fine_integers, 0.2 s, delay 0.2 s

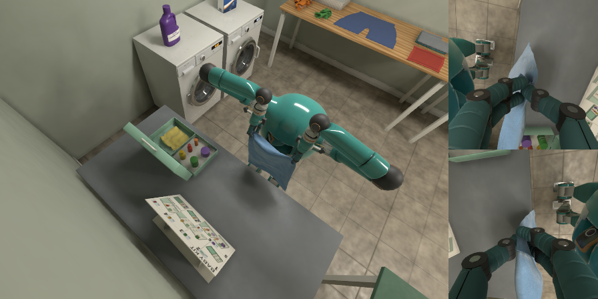R 284 -117 1097, 15 5 -99, -99 5 -15, 0, tips 0 -7 146, 12 -1 146, -12 5 148. L 286 123 1128, 14 2 -99, 98 10 14, 0, tips 0 7 145, 12 -3 146, -12 -5 147. Base. Camera 875 124 1967, -42 -29 -86, -63 78 5
28371,-11714,109745,-20661,21655,-1014,0,0,-747,14635,1151,-81,14615,-1151,456,14795,28617,12338,112756,20409,22622,1719,0,0,707,14542,1152,-295,14618,-1151,-548,14699,0,0,0

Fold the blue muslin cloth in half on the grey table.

26469,-12468,109793,-21454,21630,-1420,0,0,626,13996,1151,-892,14221,-1151,-799,14221,26988,11999,110601,21646,21309,1683,0,0,-383,13972,1152,457,14238,-1151,433,14233,8,-8,-2
